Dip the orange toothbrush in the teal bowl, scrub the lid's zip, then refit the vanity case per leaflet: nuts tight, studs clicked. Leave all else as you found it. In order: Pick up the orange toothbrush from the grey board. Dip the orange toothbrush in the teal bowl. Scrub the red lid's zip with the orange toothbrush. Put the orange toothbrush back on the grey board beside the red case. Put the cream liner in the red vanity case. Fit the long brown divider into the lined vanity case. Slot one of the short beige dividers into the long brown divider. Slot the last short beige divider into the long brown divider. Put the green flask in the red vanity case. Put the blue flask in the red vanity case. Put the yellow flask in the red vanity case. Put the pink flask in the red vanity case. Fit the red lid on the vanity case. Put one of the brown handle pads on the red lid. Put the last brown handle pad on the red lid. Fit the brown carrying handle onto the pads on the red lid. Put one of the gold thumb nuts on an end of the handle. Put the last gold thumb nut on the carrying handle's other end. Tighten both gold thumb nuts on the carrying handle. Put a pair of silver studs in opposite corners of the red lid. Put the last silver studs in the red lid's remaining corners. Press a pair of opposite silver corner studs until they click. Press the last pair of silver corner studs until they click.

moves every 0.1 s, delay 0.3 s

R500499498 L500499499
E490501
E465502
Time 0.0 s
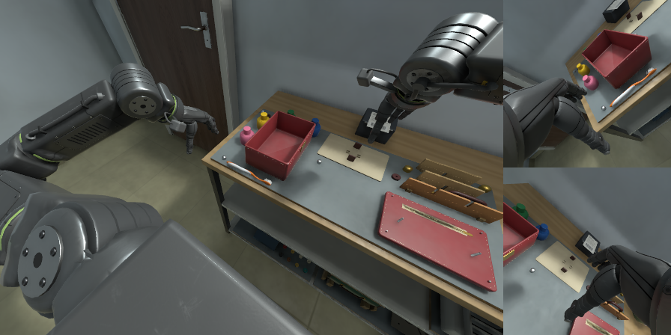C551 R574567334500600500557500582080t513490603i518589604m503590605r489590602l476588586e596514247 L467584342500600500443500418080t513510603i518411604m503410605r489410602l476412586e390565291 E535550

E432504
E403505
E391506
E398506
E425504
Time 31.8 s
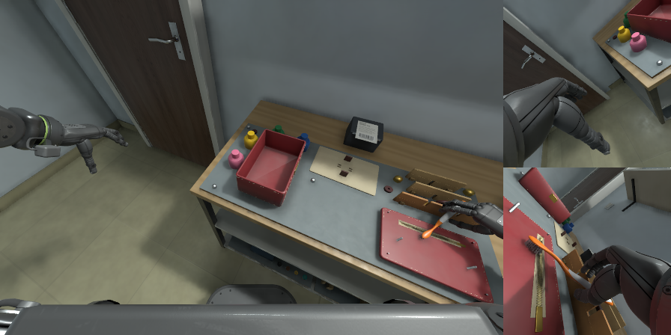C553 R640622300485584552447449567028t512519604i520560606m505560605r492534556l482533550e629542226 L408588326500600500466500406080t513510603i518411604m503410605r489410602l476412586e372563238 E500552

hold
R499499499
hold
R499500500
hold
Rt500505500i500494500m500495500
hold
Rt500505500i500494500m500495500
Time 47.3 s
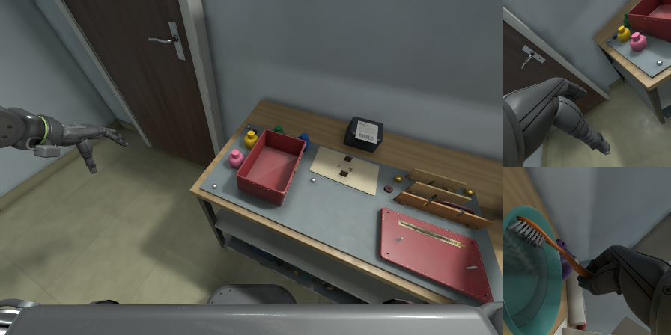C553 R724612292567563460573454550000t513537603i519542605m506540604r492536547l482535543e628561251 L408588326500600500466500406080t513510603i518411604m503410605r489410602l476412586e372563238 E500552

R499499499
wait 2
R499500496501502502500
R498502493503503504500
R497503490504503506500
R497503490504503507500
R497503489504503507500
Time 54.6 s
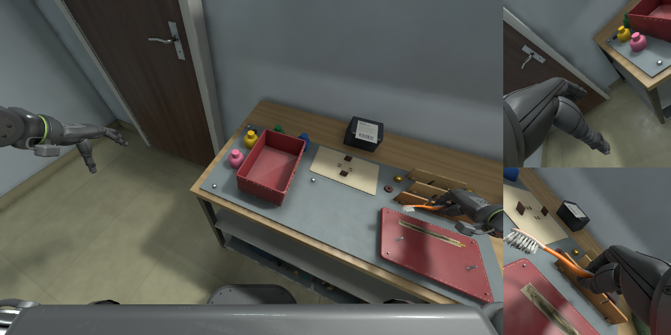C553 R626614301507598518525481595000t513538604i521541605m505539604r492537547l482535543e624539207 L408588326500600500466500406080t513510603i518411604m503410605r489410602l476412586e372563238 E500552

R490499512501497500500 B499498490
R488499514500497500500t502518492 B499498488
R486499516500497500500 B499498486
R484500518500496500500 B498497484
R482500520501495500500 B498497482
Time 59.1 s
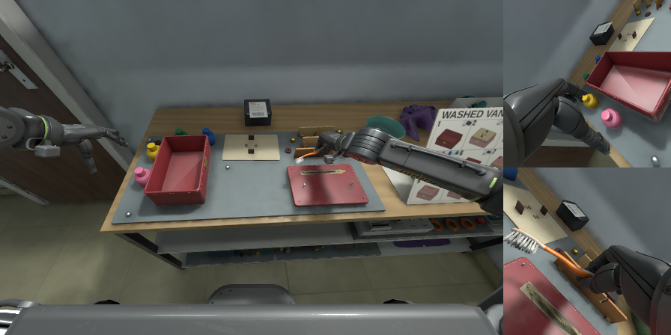C553 R558615354497598519477481596000t513538604i521541605m505539604r492537547l482535543e619565272 L408589326500600500466500406080t513510603i518411604m503410605r489410602l476412586e372563237 E500552

R470499508501495500500 B500496479
R468499508501494500500e482503522 B500496478
R467499508500494500500 B500496477
R466499508500494501500 B499495477
R465499507500494501500 B499495476
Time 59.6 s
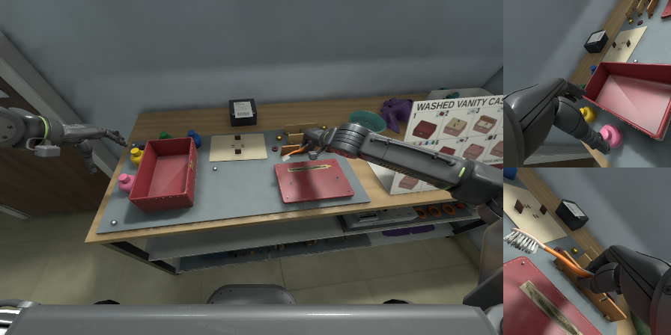C553 R546615358496598519471481594000t513538604i521541605m505539604r492537547l482535543e613567280 L408589326500600500466500406080t513510603i518411604m503410605r489410602l476412586e372563237 E500552

R464499507500494501500 B499496476
R463499506500494500500 B500496476
R463499506501494500500 B500495476
R463499505501494500500e476501519 B499495475
R465499504501494500500 B499496476
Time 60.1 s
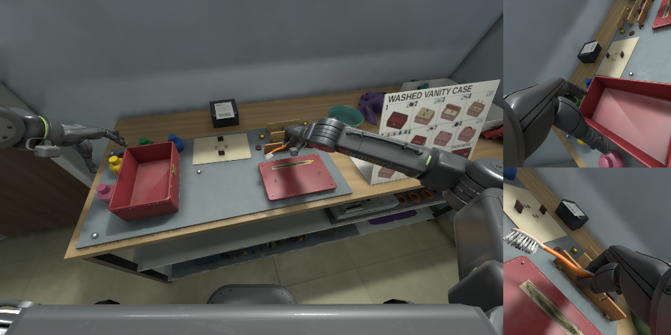C553 R531615361494598518463481591000t513538604i521541605m505539604r492537547l482535543e605569289 L408589326500600500466500406080t513510603i518411604m503410605r489410602l476412586e372563237 E500552

R465499502500494500500 B499496477
R465499502500494500500 B500496477
R466499502500494501500 B500496477
R468499502500494501500 B499496479
R469499501500495501500 B499496480
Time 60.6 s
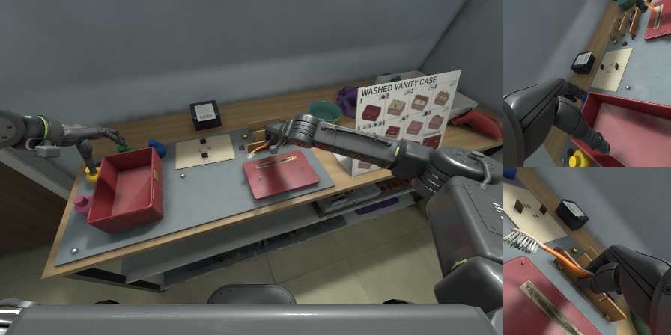C553 R516615363493598517455481587000t513538604i521541605m505539604r492537547l482535543e595570297 L408589326500600500466500406080t513510603i518411604m503410605r489410602l476412586e372563236 E500552

R471498500501495500500 B500496481
R473499500501495500500 B500497482
R475500500501496500500 B499497484
R477500499500496500500e482498508 B499497485
R480499498500497500500 B500497487
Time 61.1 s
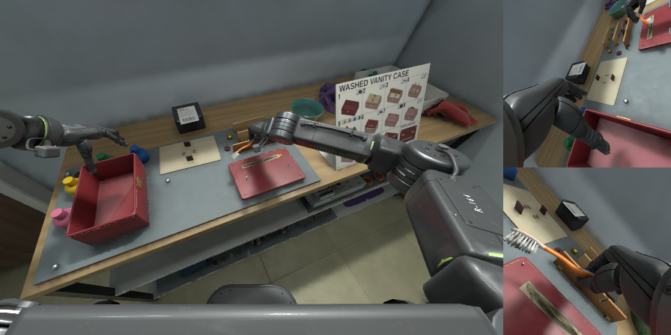C553 R502615364491598517448481583000t513538604i521541605m505539604r492537547l482535543e585571302 L408589326500600500466500406080t513510603i518411604m503410605r489410602l476412586e372563237 E500552

R484499498500497500500t504520490 B500498489
R485499498500497500500 B500498490
R488499499 B500499492
R491499498 B500499494
R494499499500499501500 B500499496
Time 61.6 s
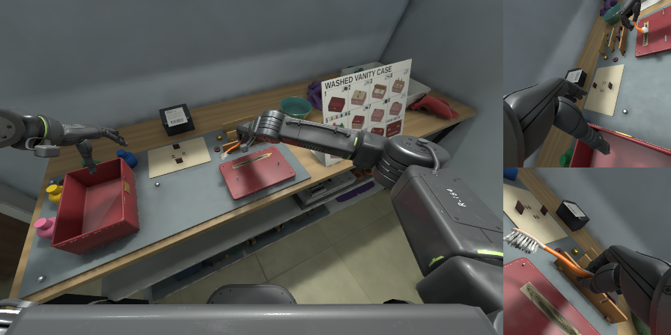C553 R493615364491598516443481580000t513538604i521541605m505539604r492537547l482535543e578571304 L408588326500600500466500406080t513510603i518411604m503410605r489410602l476412586e372563237 E500552

hold
R499499499
hold
hold
hold
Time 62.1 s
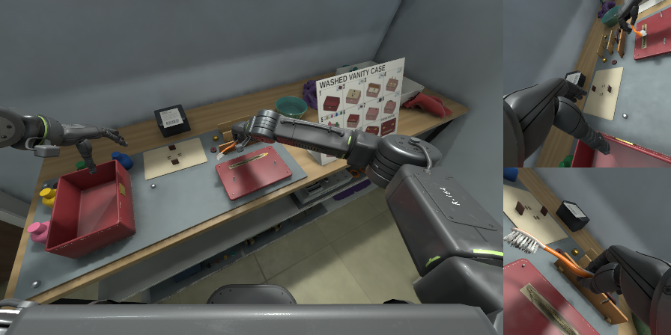C553 R489615364490598516442481579000t513538604i521541605m505539604r492537547l482535543e575571305 L408588326500600500466500406080t513510603i518411604m503410605r489410602l476412586e373563237 E500552

hold
E504500
E522500
E552500
E585500
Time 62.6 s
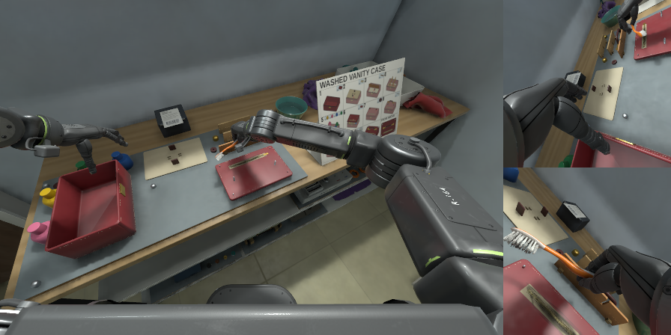C553 R489615364490598516442481579000t513538604i521541605m505539604r492537547l482535543e575571305 L409588326500600500466500406080t513510603i518411604m503410605r489410602l476412586e373563238 E500552

E608500
E614500
E600500
Rt504519490i497491496 E569500
hold
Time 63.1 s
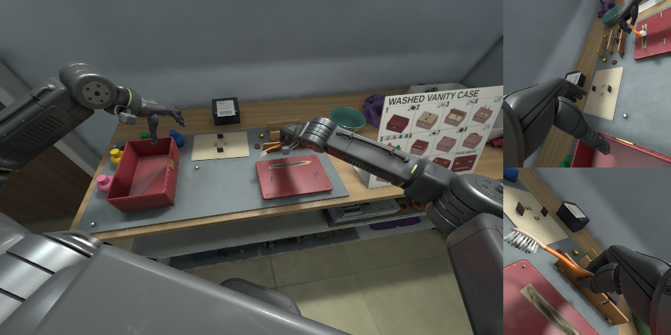C553 R538615359496598519474481595000t513538604i521541605m505539604r492537547l482535543e597571274 L449588352500600500435500424080t513510603i518411604m503410605r489410602l476412586e384563282 E521552

hold
Rt505519490
Ri496493497m498494497
Rt505519489
hold
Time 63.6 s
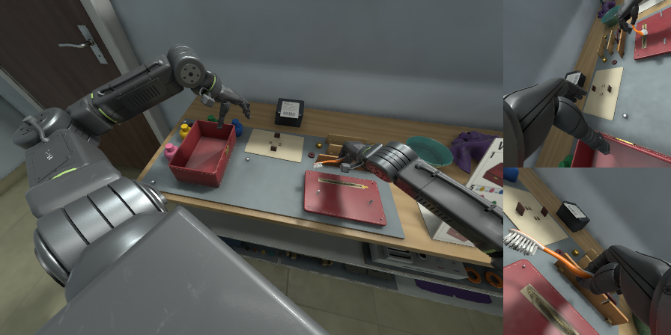C553 R575615343502598519503481598000t514538604i522539605m505539604r492537547l482535543e606571243 L488588362500600500415500447080t513510603i518411604m503410605r489410602l476412586e405563315 E538552

Rt505516491i495492496
R491501499500500499500t505515492i495491496
R478503498499500496500m501497498
R466506498499499494500t504516493
R461507498499499493500
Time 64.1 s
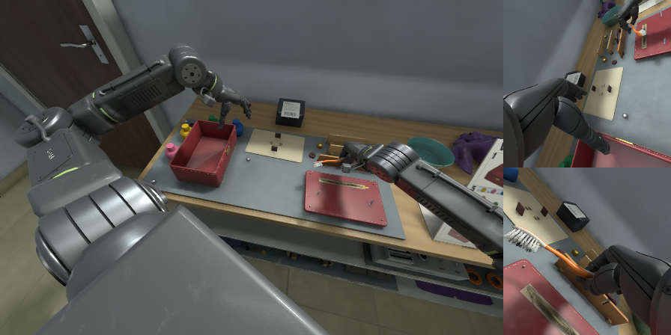C553 R575615342502598519503481598000t513541602i522540605m503535602r492537547l482535543e606571243 L488588362500600500415500447080t513510603i518411604m503410605r489410602l476412586e405563315 E538552

R458507498499499493500t504517493i494491496m501496498
R457507498499499493500
R457507498499499493500
R457508498498499493500e474504523
R457508497498499493500e473502523
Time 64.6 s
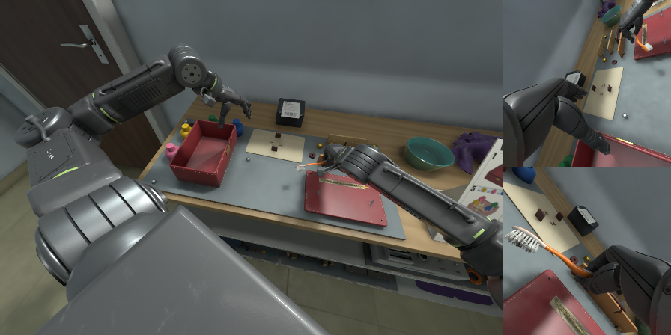C553 R561617342510598517501483598000t513540602i522539605m504535603r492537547l482535543e601573248 L488589362500600500415500447080t513510603i518411604m503410605r489410602l476412586e405563315 E538552

R457507497498499493500i494489495m500495497e471501523
R457507497499499493500e469503522
R458508498499500493500e467503521
R463510498499500493500
R470512498499500492500m500499499
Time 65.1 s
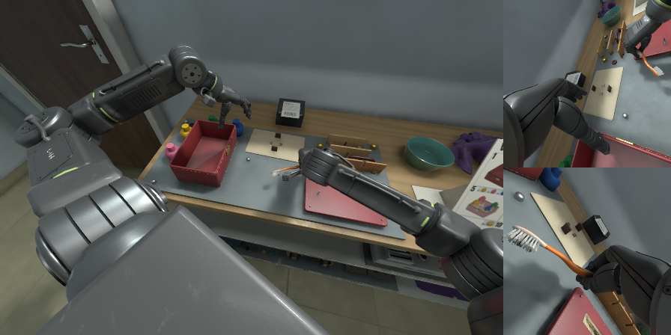C553 R543621342520597515498485599000t514541603i521540605m504535603r492537547l482535543e591575258 L488589362500600500415500447080t513510603i518411604m503410605r489410602l476412586e405563315 E538552

R478514499499500492500e473510510
R484516499499500492500e475517505
R490515499499500494500e481516502
R495512499499500496500m500500501
R498509499
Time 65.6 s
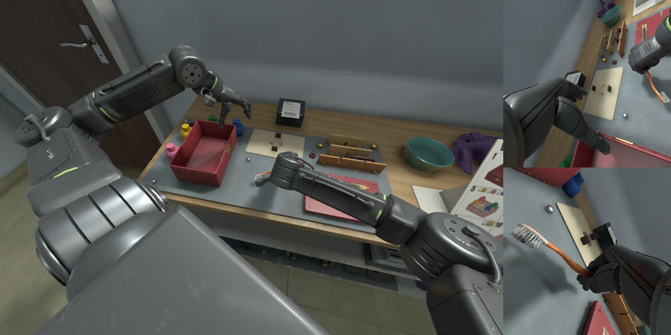C553 R530626341531594513496487599000t514541603i520542605m505534601r492537547l482535543e578577265 L488589362500600500415500447080t513510603i518411604m503410605r489410602l476412586e406563315 E538552

R499507499500500499500e495509498
R500505498e496509497
hold
hold
hold
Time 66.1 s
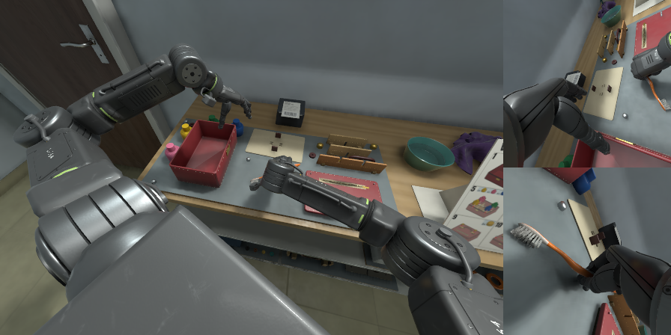C553 R528631341535593512496489599000t514540603i520542605m504533601r492537547l482535543e573582265 L488588362500600500415500447080t513510603i518411604m503410605r489410602l476412586e406563315 E538552

Rt503515493i496488495m500501501
R500500499t502507497i498494498
Rt500499500i499501500m500501500
Rt500498500
Rt500498500i500503500m500503500
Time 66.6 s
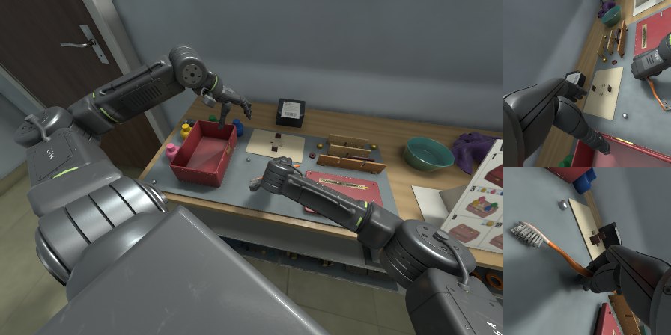C553 R528632341536593512496489599000t514541603i522541605m504533601r492537547l482535543e572584265 L488589362500600500415500447080t513510603i518411604m503410605r489410602l476412586e406563315 E538552

Rt500497500i500503500m501504501
Rt500495501i500505501m501506502
Rt500484502i500513500m501517504r500498502l500499503
Rt499474502i500522499m501520505r500499503
Rt498473502i500519498m501522505r500499504l500498505
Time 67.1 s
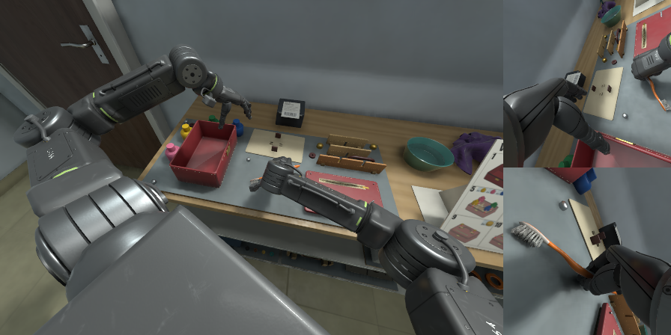C553 R528632341535593512496489599000t513540602i520542606m504533600r492537547l482535543e572584265 L488589362500600500415500447080t513510603i518411604m503410605r489410602l476412586e406563315 E538552

Rt498488500i500516497m500514502r500499503l500499503
Rt499494501i500503500r500498504
Rt500497501i500498501m500504501l501500501
Rt501498502i500495502r500499503l501500501
Rl500500501
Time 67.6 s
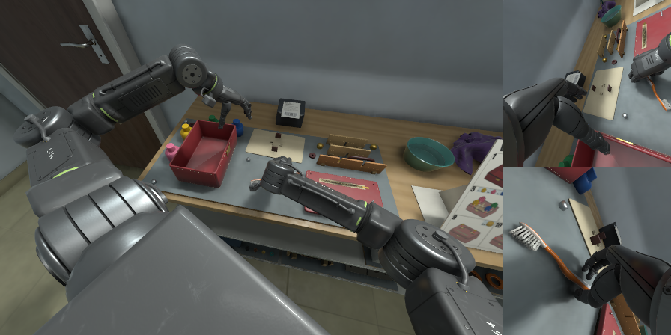C553 R528632341536593512496489599029t512518603i520564604m505557605r492535551l482533547e572584264 L488589362500600500415500447080t513510603i518411604m503410605r489410602l476412586e406563315 E538552

Rl500500501
R501500499i500499500r500501501l500500502
hold
R501500499t502497500
hold
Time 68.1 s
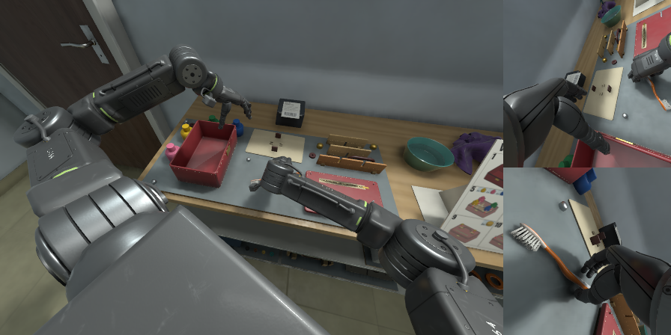C553 R528631341536593512496489599028t512519605i520560606m505559605r492533555l482533549e572584265 L488589362500600500415500447080t513510603i518411604m503410605r489410602l476412586e406563315 E538552

R501499498
hold
hold
R500499499
hold
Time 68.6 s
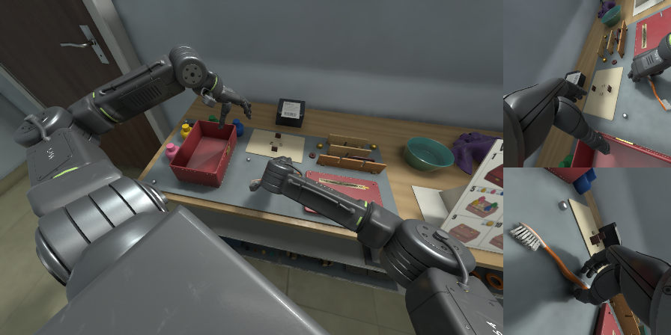C553 R528631341536593512496489599028t513519605i520559606m505559605r492534555l482533550e572583265 L488589362500600500415500447080t513510603i518411604m503410605r489410602l476412586e406563315 E538552

hold
hold
hold
R501499498
Rt500499500
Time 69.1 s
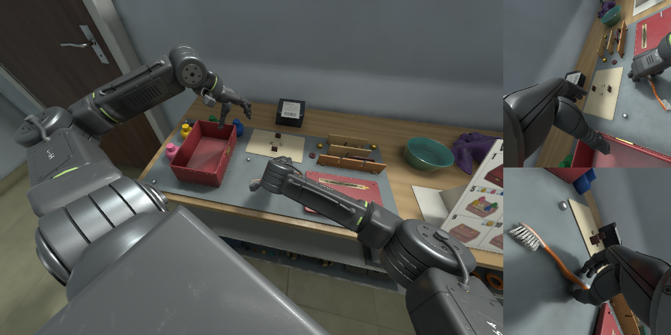C553 R528631341536593512496489599029t513517605i520559606m505559605r492534555l482533550e572583265 L488589362500600500415500447080t513510603i518411604m503410605r489410602l476412586e406563315 E538552

Rt500500499
Rt500501500
Rt499502500
Rt499502500
hold
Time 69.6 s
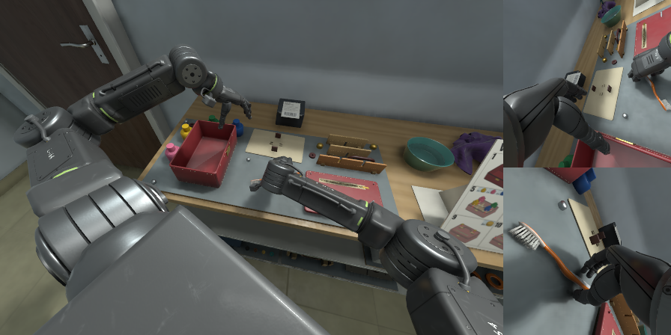C553 R528631341536593512496489599030t513517604i520559606m505559605r492534555l482533550e572583264 L488589362500600500415500447080t513510603i518411604m503410605r489410602l476412586e406563315 E538552

R500499498500499501500i500499500m500499500
R500499498499498504500t501508499i500495499m500496499r500500499l500500499
R500499498497496508500t500502500i500498500m500499500r500499500l501500500
R501499498496494512500t501508499i499495499m500496499r500500499l500500499
R501499498495492514500t500498500i500501500m500501500r500500501l500500501
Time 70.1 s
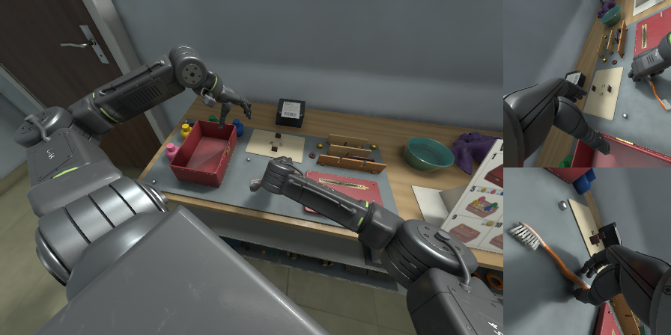C553 R528631341535593512495489599027t512519604i520559606m505559605r492534555l482533550e573583264 L488589362500600500415500447080t513510603i518411604m503410605r489410602l476412586e406563315 E538552

R501499498495492515500
R500498498495492515500t499496501
R500498498495492515500
R500499498496492514500
R501500499497494511500
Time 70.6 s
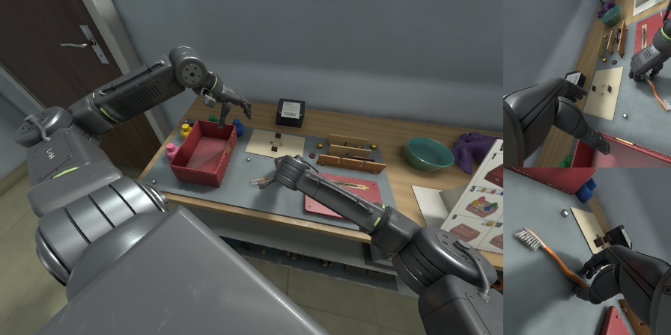C553 R528631341517598508487494599022t513522604i520557605m505557605r492534556l482533550e578584262 L488589362500600500415500447080t513510603i518411604m503410605r489410602l476412586e406563315 E538552

R501500499498496508500l500500499
R501501499
R500502498
hold
hold
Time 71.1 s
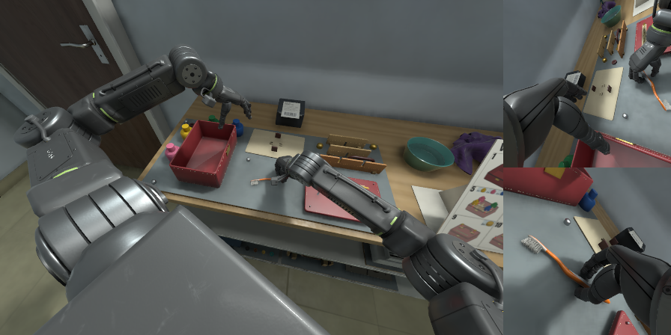C553 R527631340500600504479496598024t512521605i520557605m505558605r492534556l482533550e582585259 L488589362500600500415500447080t513510603i518411604m503410605r489410602l476412586e405563315 E538552

hold
hold
R500499499t501503500i500498500m500498500
Rt501505500i500496500m500496500
Rt501506500i500496500m500496500
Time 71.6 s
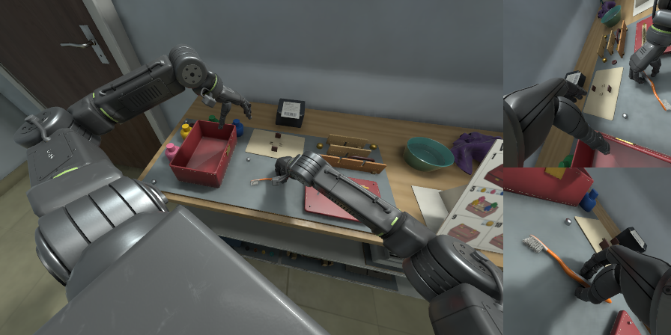C553 R527632340499600503479497598024t512521605i520557605m505558605r492534556l482533550e582585259 L488589362500600500415500447080t513510603i518411604m503410605r489410602l476412586e406563315 E538552

Rt500505500i500496500m500496500
Rt500505500i500496500m500495500
Rt500505500i500495500
Rt500505500i500495500m500495500
Ri500495500m500497500
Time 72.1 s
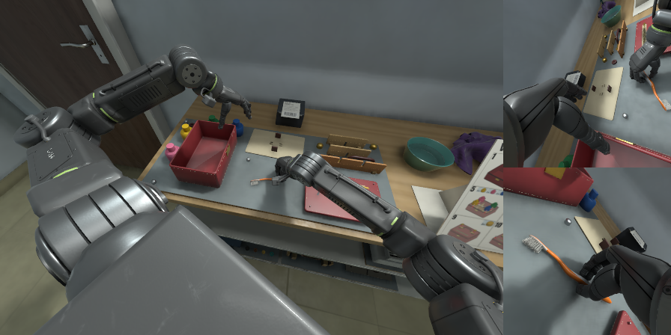C553 R527632340499600503479497598013t513527605i520553605m505553605r492534556l482533550e582585259 L488589362500600500415500447080t513510603i518411604m503410605r489410602l476412586e406563315 E538552

Rt500503499i500499500m500499500
R500499499t500507498i499498499m500498499r500500499
Rt501512496i499496498m500496498r500500497l501500498
Rt501513495m499495497
Ri499494498m499494497
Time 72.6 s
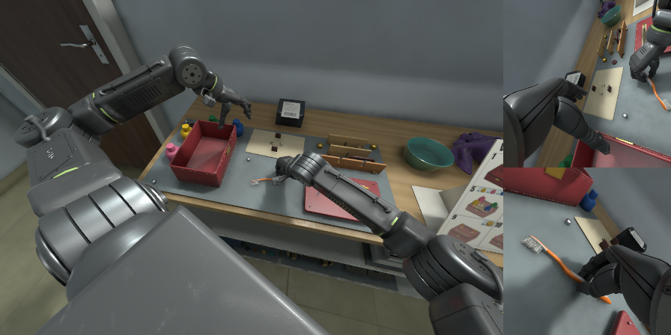C553 R527632340499600503479496598007t513529605i520549606m505550606r492534556l482533550e582585259 L488589362500600500415500447080t513510603i518411604m503410605r489410602l476412586e406563315 E538552

Rt501512496r500500498l500500498
Rr500500498
Rr500500498l500500498
Rr500500498l500501498
hold
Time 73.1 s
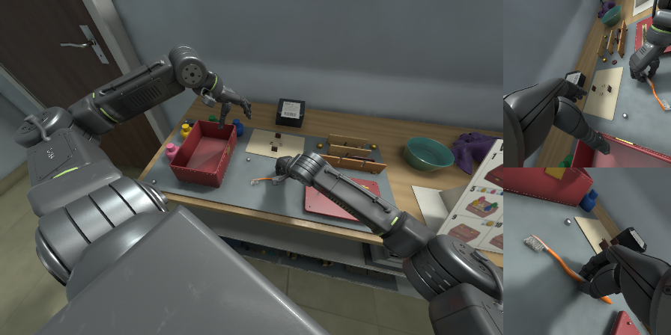C553 R527632340499600503479497598006t513531604i520549605m505550605r492534552l482533547e582585259 L488589362500600500415500447080t513510603i518411604m503410605r489410602l476412586e406563315 E538552

Rr499500498l500501498
R500496499
R500491498r500501498l500501498
R500484498
R501478499
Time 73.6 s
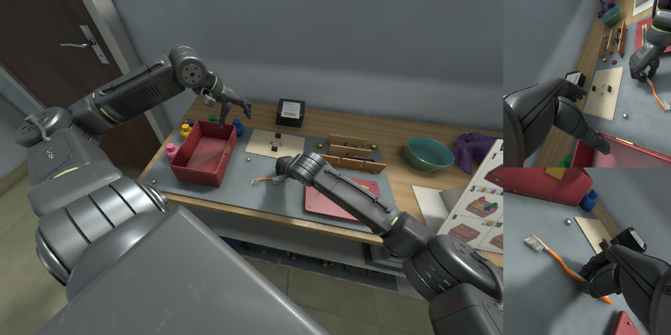C553 R527632340499600503479497598006t513531605i520549605m505550605r492534550l482534544e582585259 L488589362500600500415500447080t513510603i518411604m503410605r489410602l476412586e406563315 E538552

R501479499
R500486499i499493498r499501499
hold
hold
hold
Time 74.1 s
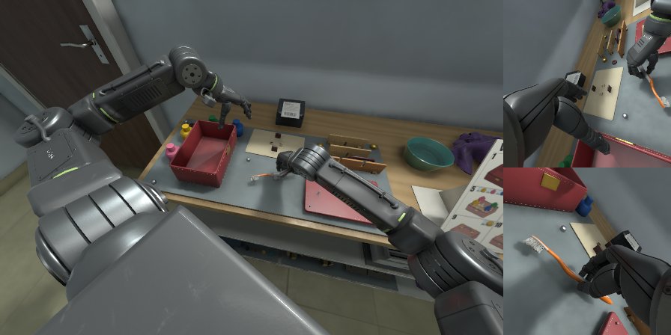C553 R527625340499600504479496598006t513531605i520549605m505549605r492535548l482535543e583583259 L488589362500600500415500447080t513510603i518411604m503410605r489410602l476412586e406563315 E538552

hold
hold
Li501500500r500507501l500501501
Lm501500500r500532497l501517506
Li502500500m502500500r501553476l505544499
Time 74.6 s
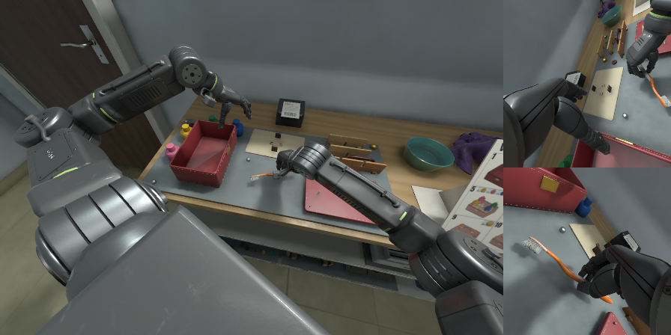C553 R527624340499600503479497598005t513531605i520548606m505549605r491535547l482535543e583582259 L488589362500600500415500447080t513510603i518411604m503410605r489410602l476412586e406563315 E538552

Lr502547460l506553476
Lr502525458l504537460
Lr501505475l501513466
Lr500500493l500499485
Lr500500496l500499496
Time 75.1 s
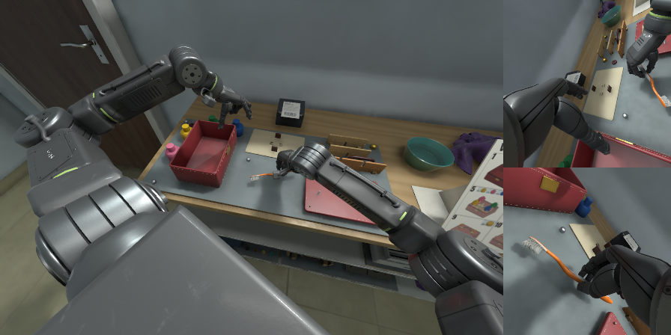C553 R527624340499600503479497598005t513531605i520548606m505549605r491535547l482535543e583582259 L488589362500600500415500447080t513510603i520411604m505410605r491465573l482463577e406563315 E538552

R504494497502500498500e505495500 Lt500495501i500508501m500505500r500500498l501500498
R511486494506500496500e513492496
R519478491511500493500 Lm500505500
R525471488515500490500 Lt500494500i500505500m500505500
R529468486518501489500 Lt500494500i500505500m500505500
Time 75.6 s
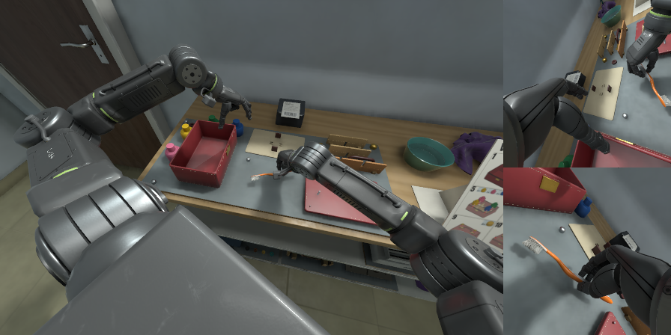C553 R528623340500600505479496598005t513531605i520548606m505549605r491535547l482535543e584582259 L488589362500600500415500447080t513508604i520416605m505413605r492466556l482467551e406563315 E538552

R530467486519501488500 Lt500494500i500505500m500505500
R531471486519501488500 Lt500494500i500505500m500505500
R531476486518502488500 Lt500494500i500505500m500505500
R532484486519504489500 Lt500494500i500505500m500505500
R533491486519506490500e518509473 Lt500494500i500505500m500505500
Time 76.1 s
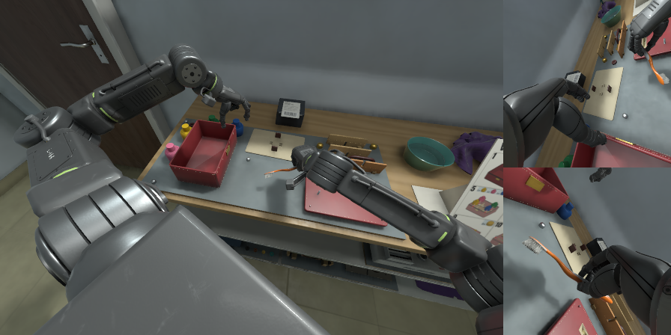C553 R539611336515595528477476594005t512531605i520548606m505549605r491535547l482535543e594578253 L488588362500600500415500447065t513500604i520424605m505420605r492466556l482467551e405563315 E538552

R533497486519507491500e515513472 Lt500495500i500505500m500505500
R533500486519507491500e513515471 Lt500495500i500505500m500505500
R532502486519507491500e510518470 Lt500495500i500505500m500505500
R532502486520507490500e508518470 Lt500495500i500505500m500505500
R533503486520508491500 Lt500496500i500505500m500505500
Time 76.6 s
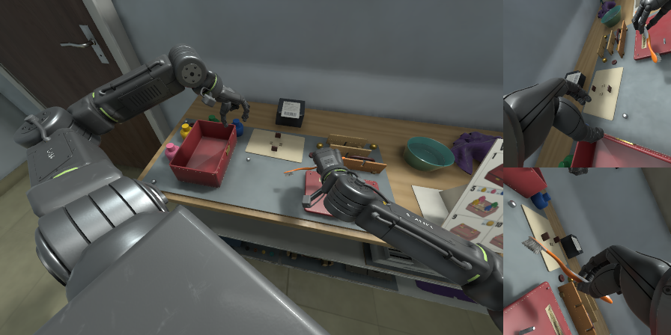C553 R553605332531581550478454586005t512531605i520548606m505549605r491536547l482535543e603580242 L488588362500600500415500447049t513491604i520432605m505428605r492466556l482467551e405563315 E538552

R533503486520508491500t502512496i498493497m500495498r500501499 Lt500496500i500505500m500505500
R533503487519507491500 Lt500496500i500505500m500505500
R533503487519507490500 Lt500496500i500505500m500505500
R529506488517507491500e501512479 Lt500496500i500505500m500505500
R523511490514505493500 Lt500496500i500505500m500505500
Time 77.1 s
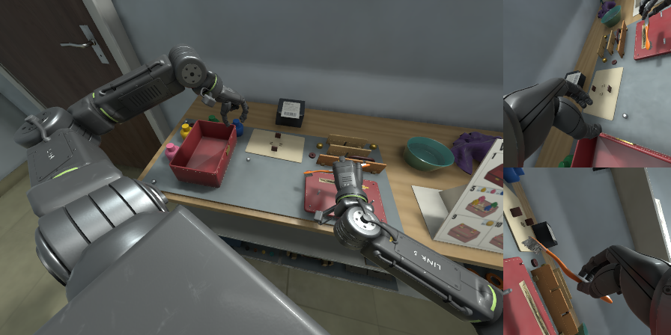C553 R567605327546559566480434573005t512530605i520548605m505549605r491536547l482535543e607588229 L488589362500600500415500447035t513485604i520439605m505436605r492466556l482467551e405563315 E538552

R514512493509503495500 Lt500496500i500505500m500505500
R507509496505502498500 Lt500496500i500505500m500505500
Lt500496500i500505500m500505500
Lt500496500i500505500m500505500
Lt500496500i500504500m500505500
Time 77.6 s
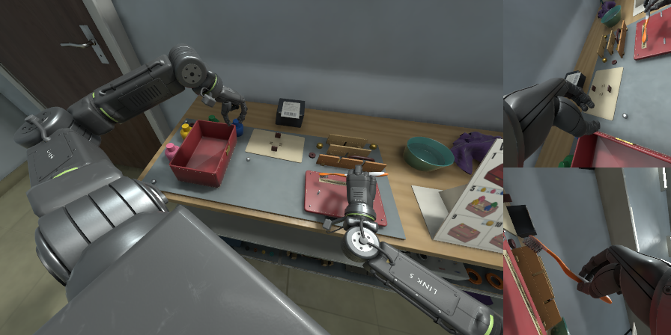C553 R578608324556539573477423559005t513530605i520548605m505549605r491536547l482535543e607593221 L488589363500600500415500447022t513479604i520447605m505443605r492466556l482467551e405563315 E538552

Lt500496500m500505500
Lt500495500m500504500
Lt500495500m500503500
L500499498t499495500
L500498497t500493497i499504498m500504498r500500499l500500499
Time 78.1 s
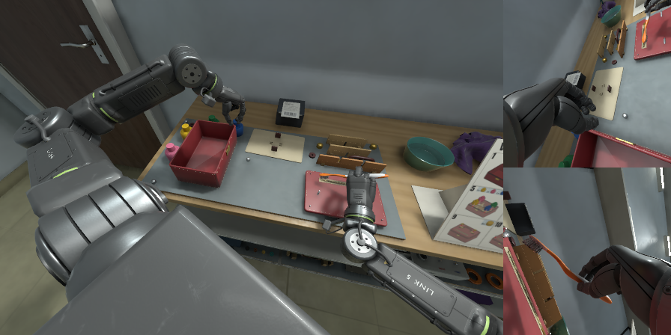C553 R578608323557539572478422559005t513530605i520548605m505549605r491536547l482535543e606594220 L488589362500600500415500447009t513474604i520453606m505451605r492466556l482467551e405563315 E538552

Lt500498500i501500500m500501500
Li500499500
Lm500498501
Li500499500r500500501
hold
